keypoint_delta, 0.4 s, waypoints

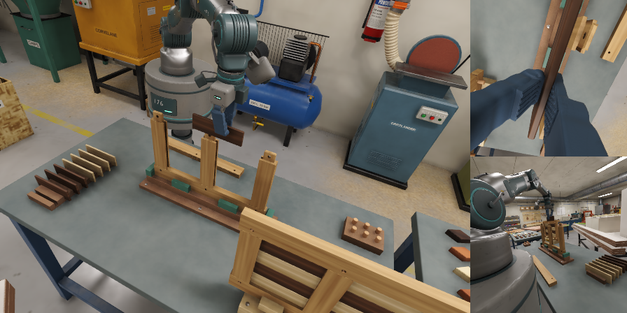R 13 402 610, -1 100 4, 42 -3 91, 7. Base. Camera 1535, 7 63 78, 99 -10 0

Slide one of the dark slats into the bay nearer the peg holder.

R564507518507499499502500488 B500500500
